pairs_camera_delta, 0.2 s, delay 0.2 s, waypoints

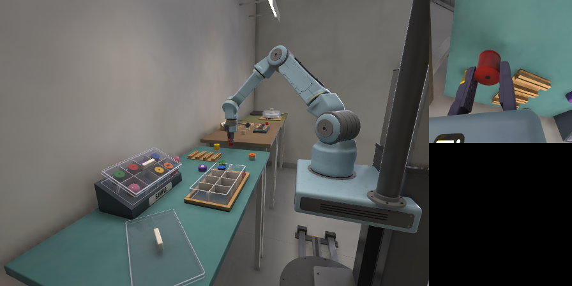R 96 -13 1177, 2 96 26, 31 24 -92, 32. Camera 375, -3 -96 -27

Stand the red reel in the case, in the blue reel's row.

position x=-21 y=-4 z=-95 rotation rx=+0.1 ry=+0.5 rz=+0.1 grip=-4
